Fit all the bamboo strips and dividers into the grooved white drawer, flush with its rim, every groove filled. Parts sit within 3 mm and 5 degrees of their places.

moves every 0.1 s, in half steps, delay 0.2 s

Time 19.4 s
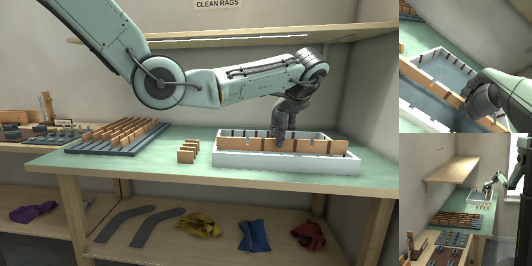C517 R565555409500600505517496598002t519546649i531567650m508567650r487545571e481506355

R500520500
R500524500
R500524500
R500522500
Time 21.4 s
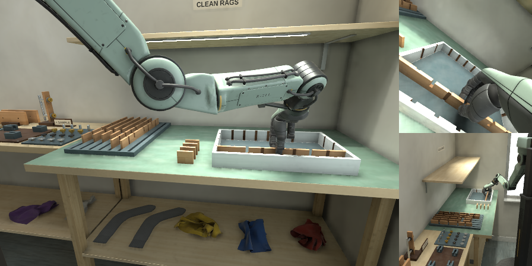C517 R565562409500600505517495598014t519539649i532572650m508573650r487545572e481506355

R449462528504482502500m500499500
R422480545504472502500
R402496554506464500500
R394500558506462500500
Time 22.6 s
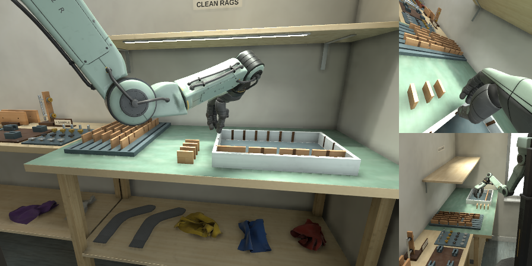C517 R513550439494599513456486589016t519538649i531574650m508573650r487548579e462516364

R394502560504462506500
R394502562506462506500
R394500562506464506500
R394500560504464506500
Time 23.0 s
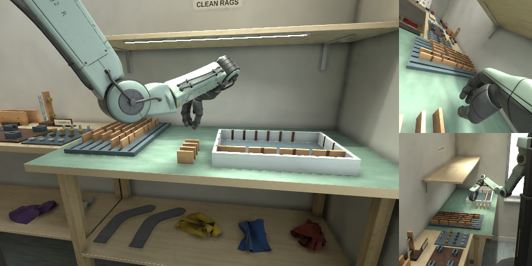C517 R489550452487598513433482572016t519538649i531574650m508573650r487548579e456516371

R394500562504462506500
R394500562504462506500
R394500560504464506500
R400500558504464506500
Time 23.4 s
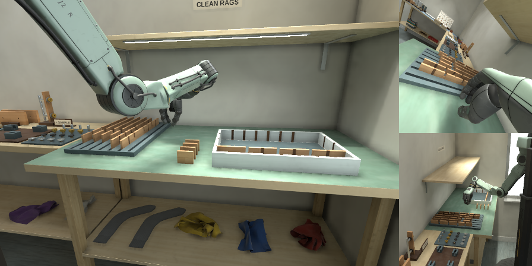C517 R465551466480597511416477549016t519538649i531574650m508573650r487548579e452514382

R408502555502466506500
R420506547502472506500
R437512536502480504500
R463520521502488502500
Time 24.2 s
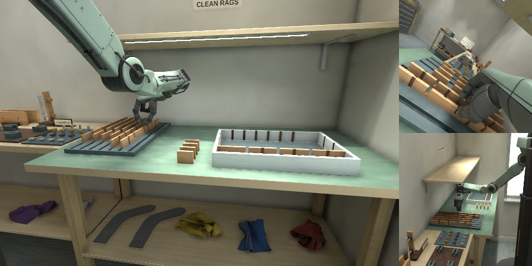C517 R433555484472596504405471513016t519538649i531574650m508573650r487548579e446502403

hold
hold
R500498500
Re500512500
Re500526500
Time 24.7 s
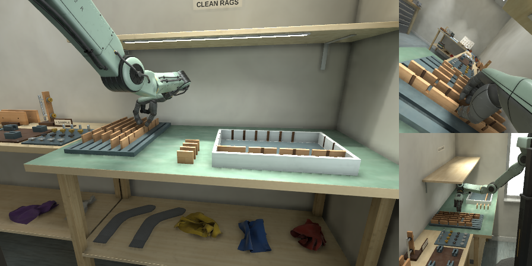C517 R433556484472596504405471514016t519538649i531574650m508573650r487548579e446502403

Re500534500
Re500534500
Re500534502
Re502534502
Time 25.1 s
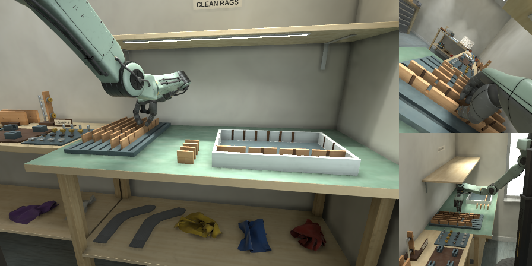C517 R433556484472596504405471514016t519538649i531574650m508573650r487548579e446507403

Re502532502
R500500500e502526502
Re502518502
hold
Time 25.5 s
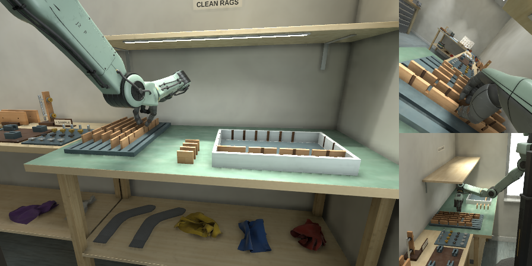C517 R433556484472596505405471514016t519538649i531574650m508573650r487548579e446514403

hold
hold
hold
R498516500500498502500
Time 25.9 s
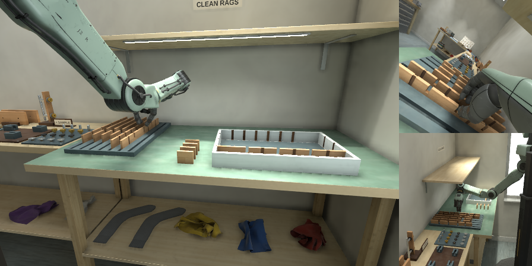C517 R433555484472596504405471514016t519538649i531574650m508573650r487548579e446517403

R498530502
R498532502500500502500
R500528500
R500520498
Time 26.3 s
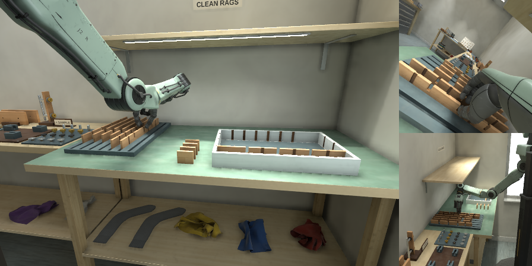C517 R433559484471595504405470513016t519538649i531574650m508573650r487548579e446516404

R500510498
R500504500
hold
hold
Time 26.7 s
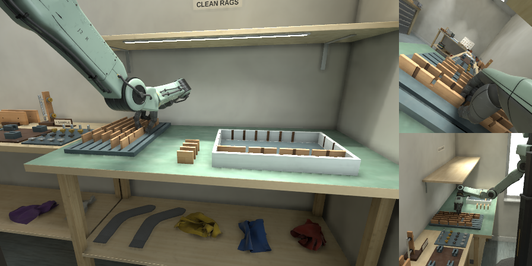C517 R433563484470595504406470513016t519538649i531574650m508573650r487548579e446516403

hold
Rt500504500i500496500m500497500
Rt500506500i500494500m500496500
Rt500506500i500494500m500495500
Rt500506500i500494500m500495500
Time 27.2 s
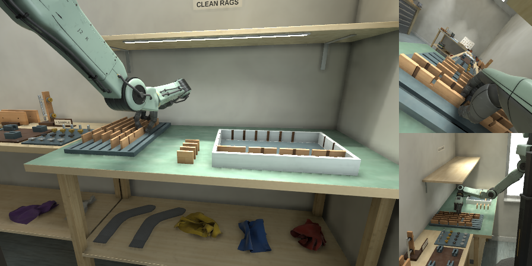C517 R433564484470595504406470513012t519540649i531572650m508572650r487548579e446516404

Rt500501499i500499499m500495500
Rt501505498i499497499m500499499
Rt501512496i499494498m500497498r500501498
Rt502519493i498492497m499495496r500500496
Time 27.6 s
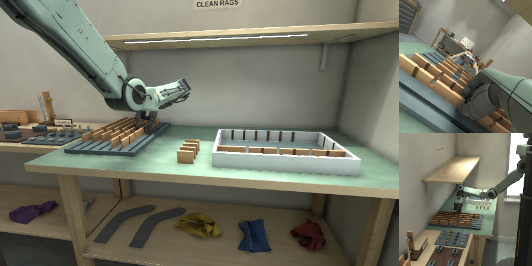C517 R433563484470595504406470513006t519543649i531568650m508567650r487548579e446516404

Rt502519493i498491496m499493496
Rt502518494r500500497
Ri498490497m500492497r500500497
Rr500500497
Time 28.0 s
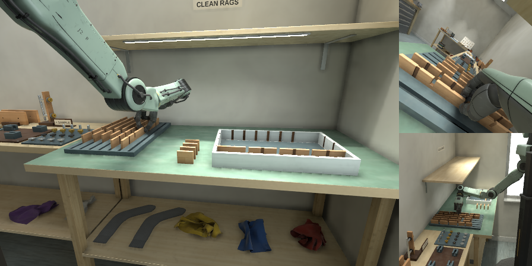C517 R433564484470595504406470513003t519546648i530567650m508568649r487548575e446516403

Rr500501497
Rr500497498
hold
hold
hold
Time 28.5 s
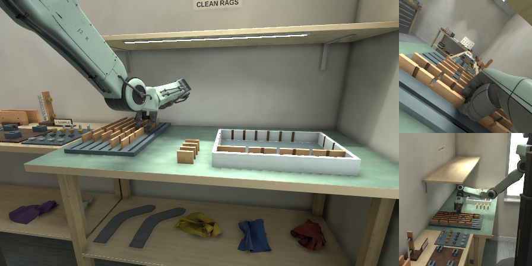C517 R433564484470595504406470513003t519545648i530567650m509567649r487548572e446516404

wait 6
R500496500
R500490500
R500480500
R500474498
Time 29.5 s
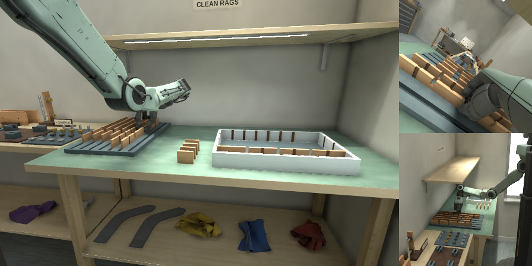C517 R433563484470595504406470513003t519545648i530567650m509567649r487545571e446516404

R500466498
R500462500
R500464500
R502466500
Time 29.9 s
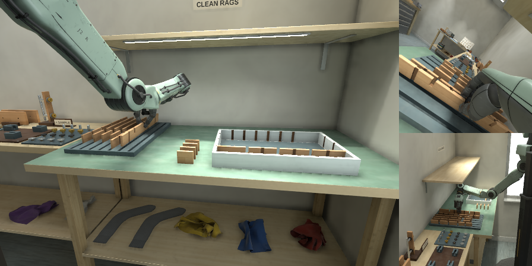C517 R433557484470595504406470513002t519545648i530567650m509567649r487545571e446516403

R516464495500504500500
R536466489500512500500
R565478480500522500500
R591490473498530498500
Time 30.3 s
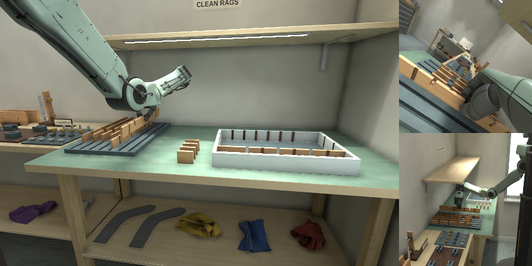C517 R435549483471595505406470515002t519545648i530567650m509567649r487545571e447516403

R607496470498534498500
R611498468500536498500
R611500468500538496500
R611500468498538496500
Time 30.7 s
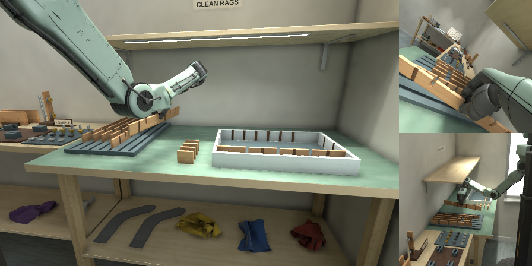C517 R456547478474596511412471537002t519545648i530567650m509567649r487545571e454519395

R611500468496538498500
R611500468498536498500
R613500470498536496500
R613498470496538496500
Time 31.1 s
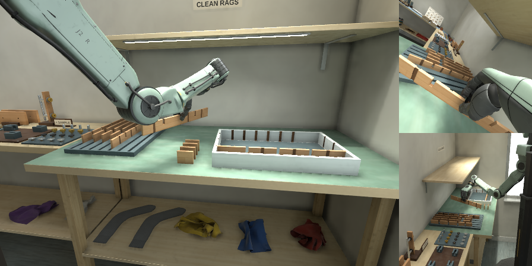C517 R481547470479596517426473562002t519545648i530567650m509567649r487545571e461522386

R611498470498538496500
R611500470498536496500
R611500470496536498500
R611498470496538498500
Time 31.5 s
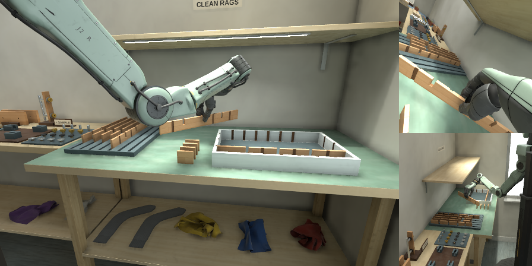C517 R507547464486597520447476581002t519545648i530567650m509567649r487545571e469521380

R611498470498538496500
R611498470498538496500
R611498470496538498500
R611498472496538498500
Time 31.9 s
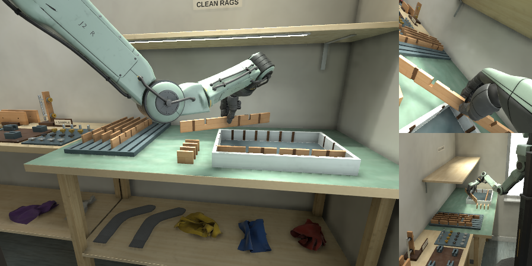C517 R532547457493597521472478593002t519545648i530567650m509567649r487545571e477517375

R605500474498534498500
R595500478498532496500
R581500481498528496500
R565502484498522498500
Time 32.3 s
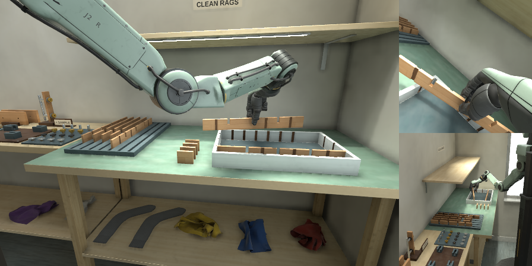C517 R556547450498598520498480598002t519545648i530567650m509567649r487545571e486511372

R546508490498516498500
R528510495498510498500
R512508498
hold
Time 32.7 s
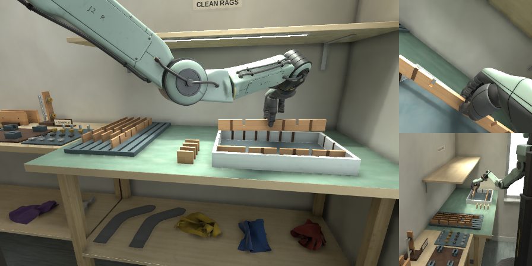C517 R570548446502598519513481597002t519545648i530567650m509567649r487545571e491506371

hold
hold
hold
R500502502500502500500
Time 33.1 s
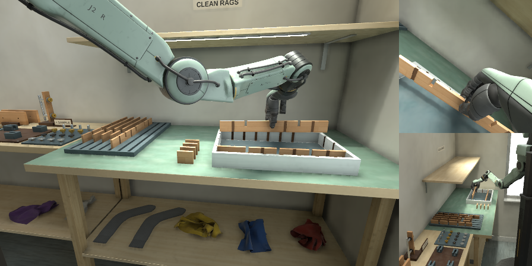C517 R570549446503598518514482597002t519545648i530567650m509567649r487545571e491506371

R500504502500504502500
R498506504
R498504504500500502500
R500504502500500502500
R500506500
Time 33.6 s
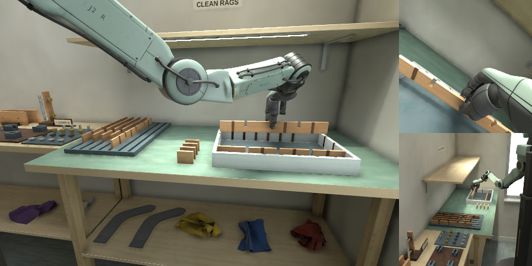C517 R570550447502598518516482597002t519545648i530567650m509567649r487545571e491506371

R500506498
R500506498
R500506500
R500508500
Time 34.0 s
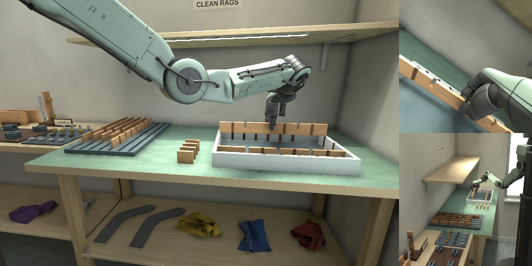C517 R570552447501598518516482597002t519545648i530567650m509567649r487545571e491506372

R500514500
R500516500
R500512500
hold
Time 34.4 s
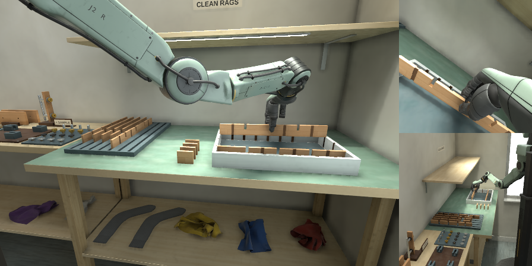C517 R570554447501598518516482597002t519545648i530567650m509567649r487545571e491506371

hold
hold
R500500500500500502500
R500500500500500504500
hold
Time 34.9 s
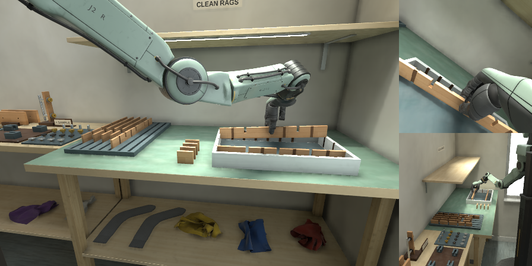C517 R570555447501598518516482597002t519545648i530567650m509567649r487545571e491506371

R502502500502500504500
hold
hold
R500484500
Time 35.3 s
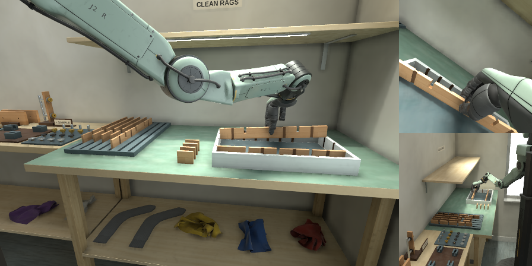C517 R570556447499598518516482597002t519545648i530567650m509567649r487545571e492504372

R500468500
R500462500
R500466500
R498478500
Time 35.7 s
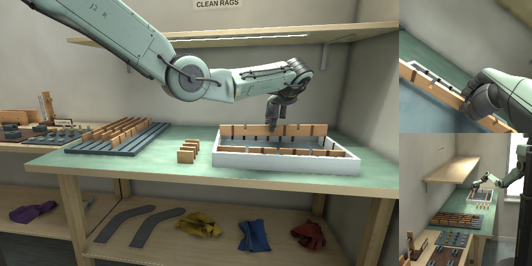C517 R571552447498598519517482597002t519545648i530567650m509567649r487545571e493504372

hold
R500500500
hold
hold
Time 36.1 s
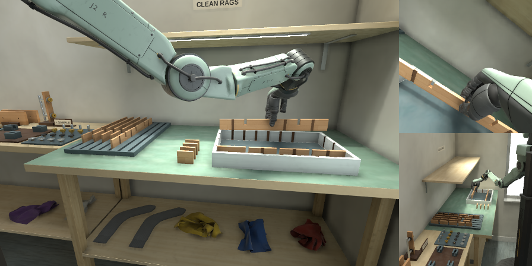C517 R570548447498598519517482597002t519545648i530567650m509567649r487545571e493504372

R500504500498500500500
R500510500496502502500
R500512500
R500510500498500502500
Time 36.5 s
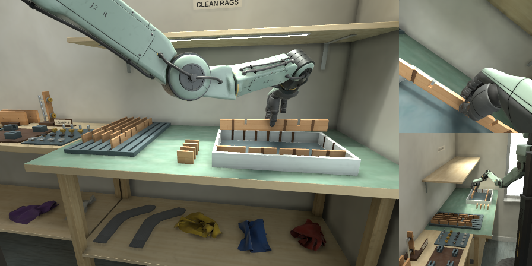C517 R570548447498598518517483597002t519545648i530567650m509567649r487545571e493504372

R500508500
R500506500
R500506500
R500506500
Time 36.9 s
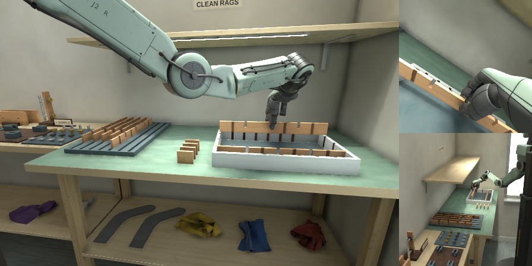C517 R570551447497599516517485597002t519545648i530567650m509567649r487545571e493503372

R500506500
R500508500
R498512500
R498516500
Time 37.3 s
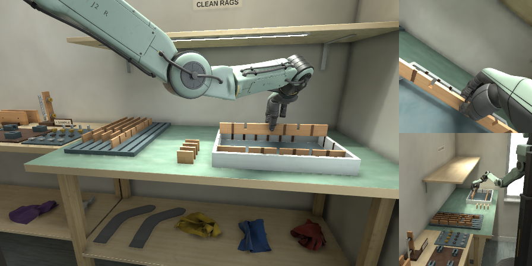C517 R571552447497599516517485597002t519545648i530567650m509567649r487545571e493503372

R500512500
hold
hold
hold
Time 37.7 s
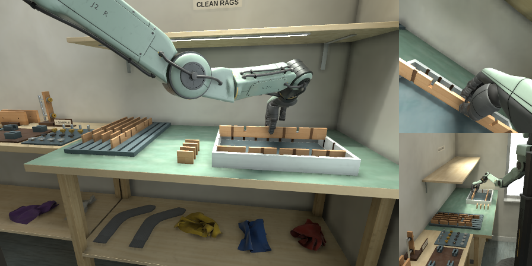C517 R570556447497599516517485597002t519545648i530567650m509567649r487545571e493503372

R500504500
R500512500502500500500
R500520500
R500524500
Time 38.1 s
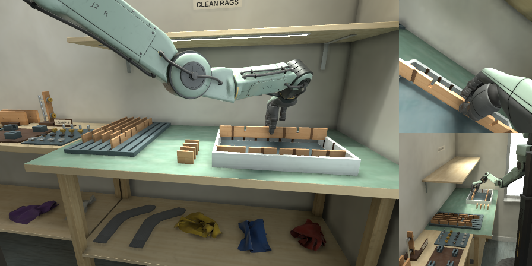C517 R570556447497599516517485597002t519545648i530567650m509567649r487545571e493503372

R500524500
R500522500
R500518500
R500512500
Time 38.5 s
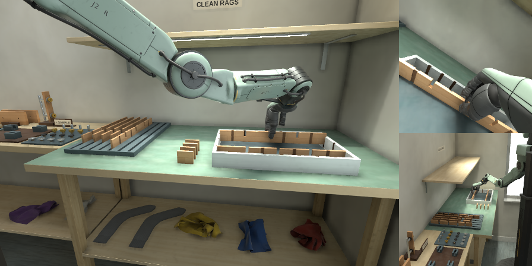C517 R570561447497598517517484597002t519545648i530567650m509567649r487545571e494503372

R500506500
R500502500
hold
hold
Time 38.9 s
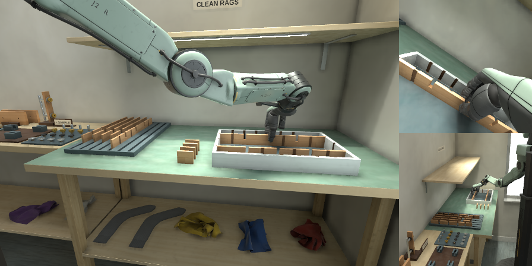C517 R570564447497598517517484597002t519545648i530567650m509567649r487545571e494502372

Rt501509497i499495498m500496498
R500500500t500499500i500499500m500499500
Ri500501500m500501500
hold
R500500500t500500499i500501500m500501500
R500498500t500499500i500501500m500501500
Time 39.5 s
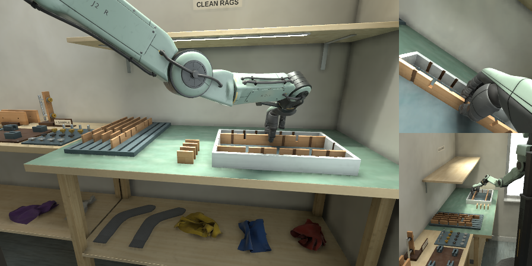C517 R571564447497598517517484597006t519543649i530568651m509568650r487545571e494502372

R500494500t500495500i500505500m500505500
R500488500t500495500i500506499r500501504
R500466500t500497500i500504499r500501505
R494444502500498500500m499501500r500502505
R472444507502492500500r500502505
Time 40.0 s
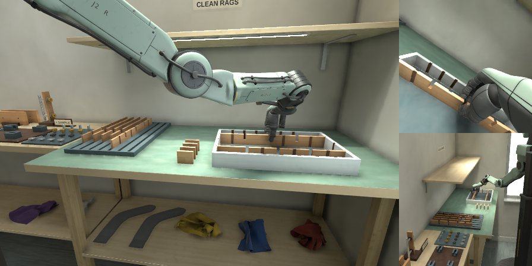C517 R571562447497598517517484597014t519539648i530572650m509573650r487545572e494503372

R443462514502482500500
R411482523502472500500
R391494530502466500500
R381500531502462500500
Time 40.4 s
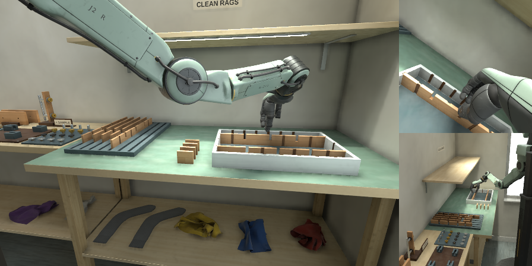C517 R564552448496598518511483598016t519539649i530573650m508574650r487548579e490507372

R379502529504462500500
R379502529504462502500
R379502531504462502500
R381502531504462502500
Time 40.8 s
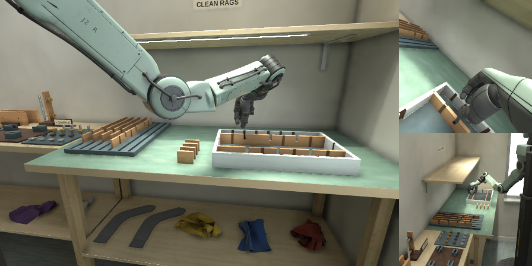C517 R539551455493598518484481597016t519539649i530573650m508574650r487548579e479516374

R379502531504460502500
R379502531502462502500
R379500531502462504500
R379502531504462504500
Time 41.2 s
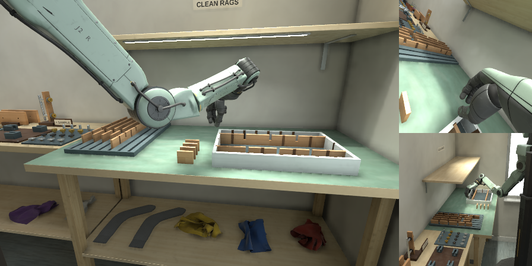C517 R512551462488598518457478588016t519539649i530573650m508574650r487548579e470522377

R381500531504462502500
R381500531504460502500
R379502531504462504500
R381502531502462504500
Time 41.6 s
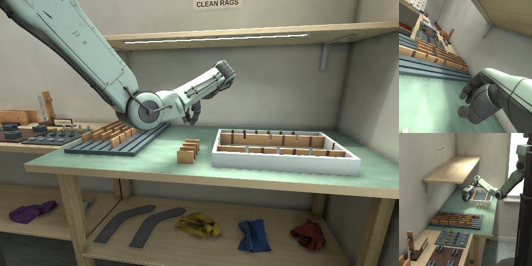C517 R485551469483597516434477572016t519539649i530573650m508574650r487548579e461524382

R381500531502462504500
R381500533504462504500
R381500531504462504500
R387500530502466504500
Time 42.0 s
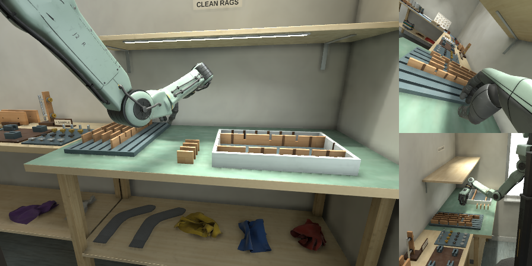C517 R459551476477597512417474549016t519539649i530573650m508574650r487548579e453524389

R395500528502468504500
R411504523502472504500
R431510519502478504500
R460520510502488502500
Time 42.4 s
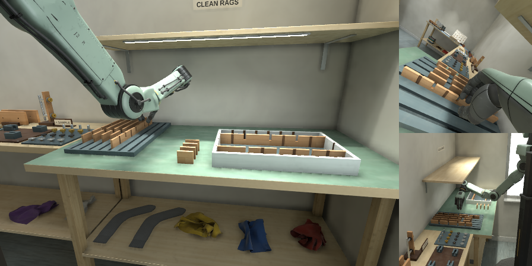C517 R433551482473596506407472524016t519539649i530573650m508574650r487548579e445520399

R484526503502496500500
R496518500
R500504500500500502500
R500500500
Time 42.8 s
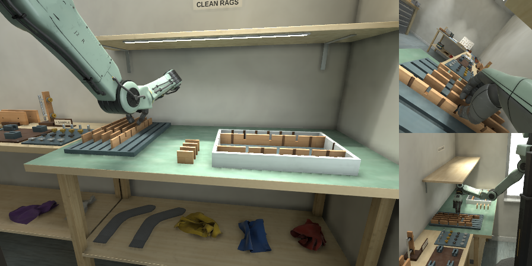C517 R423555485471596504405471513016t519539649i530574650m508574650r487548579e441518403

hold
R500502500
R502514500
R502526500
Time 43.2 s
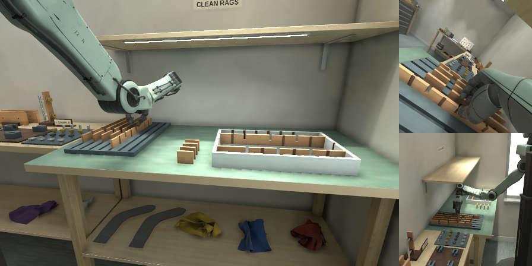C517 R422556485470595504406470513016t519539649i530574650m508574650r487548579e441518403

R500528500
R500526500
R500520498
R500512498
